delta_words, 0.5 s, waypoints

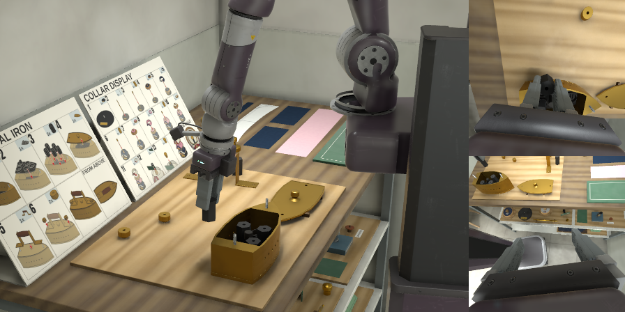R 570 555 1671, -68 73 9, 14 1 99, 94. L -51 675 1422, -14 99 9, 53 0 85, 27. Base. Camera 818, 0 37 93, 100 -1 0

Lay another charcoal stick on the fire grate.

R right 0 tipaway 0 L right 50 down 7 near 34 ccw 9 tipright 1 close 6
